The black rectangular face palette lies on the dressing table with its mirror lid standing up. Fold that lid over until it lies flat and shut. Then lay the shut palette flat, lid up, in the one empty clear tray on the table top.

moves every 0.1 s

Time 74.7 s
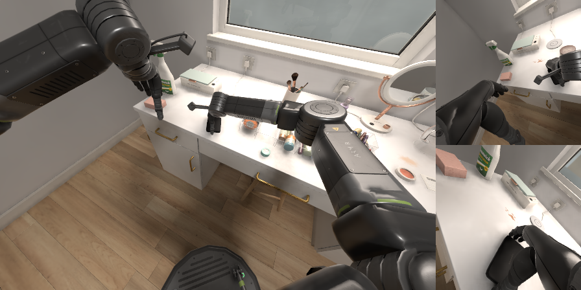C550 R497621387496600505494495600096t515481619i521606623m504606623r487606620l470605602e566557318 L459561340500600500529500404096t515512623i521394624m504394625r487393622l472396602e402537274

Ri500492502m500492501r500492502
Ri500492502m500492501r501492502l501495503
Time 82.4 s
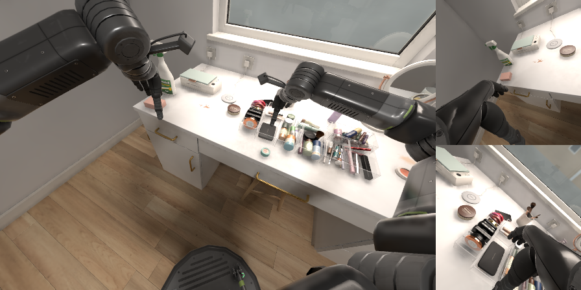C550 R560587368499600506533495594096t516477619i521597625m504597626r488597622l473593608e614544290 L458561340500600500529500404096t515512623i521394624m504394625r487393622l472396602e402537274

hold
hold
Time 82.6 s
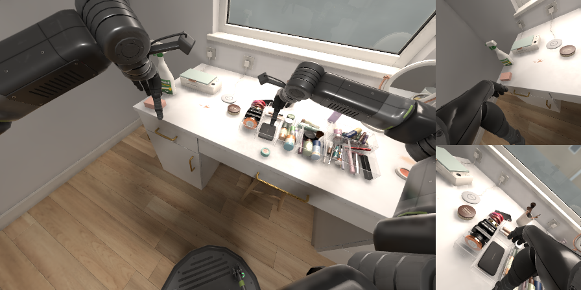C550 R560587368499600506533495594096t516477619i521597625m504597626r488597622l473593608e614544290 L458561340500600500529500404096t515512623i521394624m504394625r487393622l472396602e402537274

hold
hold
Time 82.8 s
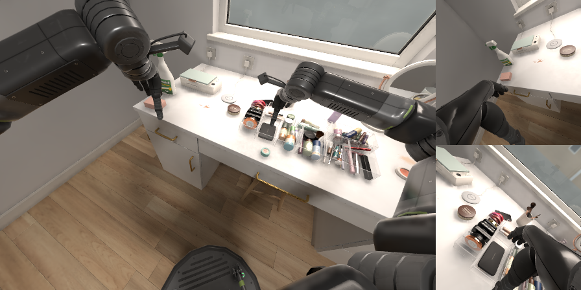C550 R560587368499600506533495594096t516477619i521597625m504597626r488597622l473593608e614544290 L458561340500600500529500404096t515512623i521394624m504394625r487393622l472396602e402537274

hold
hold
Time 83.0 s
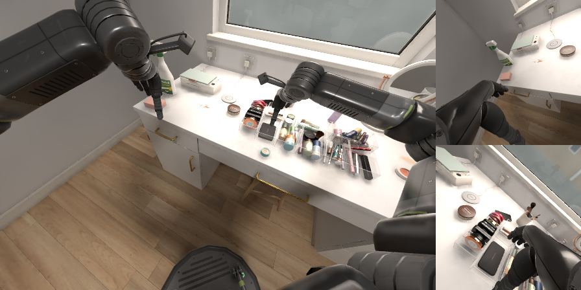C550 R560587368499600506533495594096t516477619i521597625m504597626r488597622l473593608e614544290 L458561340500600500529500404096t515512623i521394624m504394625r487393622l472396602e402537274

done
